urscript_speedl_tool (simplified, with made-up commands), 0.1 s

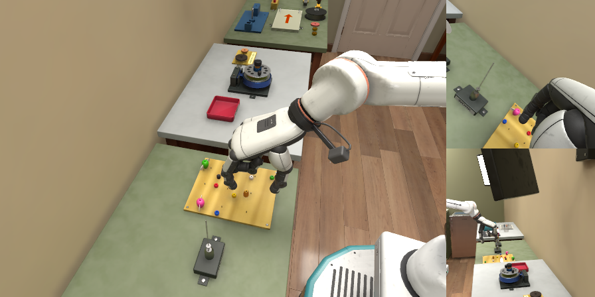R 62 511 400, 0 100 0, -99 0 12, 47, tips 21 19 177, 21 113 178, 9 62 105, -14 57 94, -30 56 85. Camera 1373, -1 70 71, 100 1 0

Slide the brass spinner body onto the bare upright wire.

speedl(in_tool([0.001, 0.001, 0.033, 0.00, 0.00, 0.00]), a=5)
rq_move(167)
set_thumb([0.000, 0.000, 0.000])
set_index([0.000, 0.000, 0.000])
set_middle([0.000, 0.000, 0.000])
set_ring([0.000, 0.000, 0.000])
set_little([0.000, 0.000, 0.000])
